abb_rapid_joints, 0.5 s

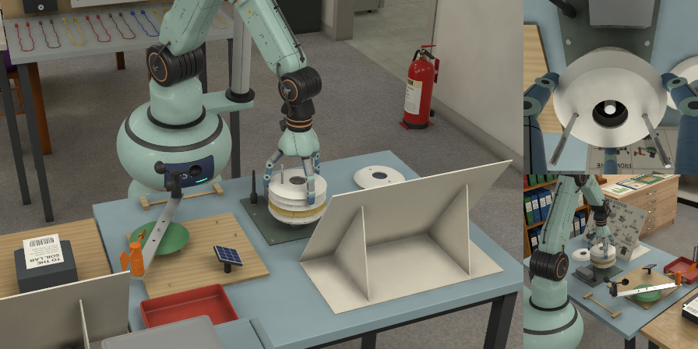R joints -22 21 110 -5 40 -34, 410 171 122, 1 0 -100, 50 86 1, 132, tips 0 -75 148, 64 37 148, -64 37 148. Torso joints 260. Base. Camera 1753 -447 979, -81 32 -49, 37 93 0
MoveAbsJ [-21.9,21.4,110.1,-4.9,40.3,-34.4], vmax, fine, tool0;
g_MoveTo 132.2;
Set_thumb [0.0,-75.1,147.7];
Set_index [63.6,36.8,147.9];
Set_middle [-64.0,36.7,148.2];
Set_torso [259.9];
Set_base [0.0,0.0,0.0];

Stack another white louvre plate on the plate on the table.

MoveAbsJ [-22.3,15.8,107.5,-4.3,48.4,-34.9], vmax, fine, tool0;
g_MoveTo 116.2;
Set_thumb [0.0,-70.0,148.0];
Set_index [57.6,33.6,148.3];
Set_middle [-58.0,33.5,148.6];
Set_base [-0.1,0.0,0.0];
